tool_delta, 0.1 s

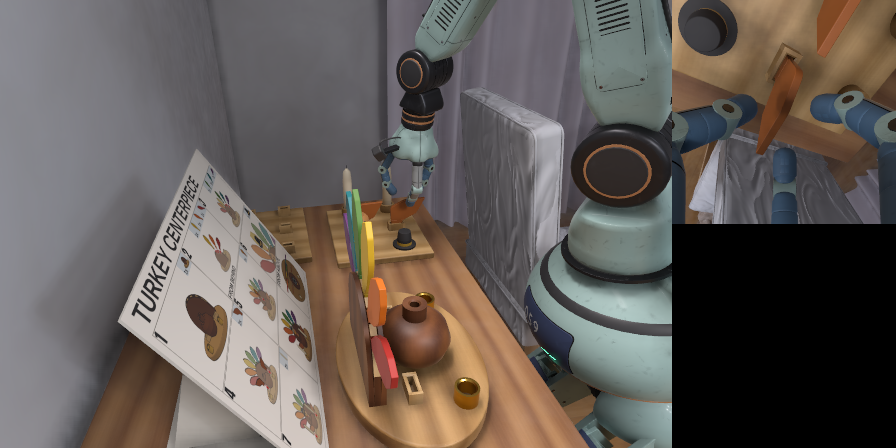R 124 384 844, -8 99 15, -10 -16 98, 42, tips 0 -29 146, 25 14 146, -25 15 146. Base. Camera 481, -3 47 88, 100 6 0

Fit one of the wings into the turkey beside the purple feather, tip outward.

R500497519500500500501t500500500i500501499m499501500 B500500500
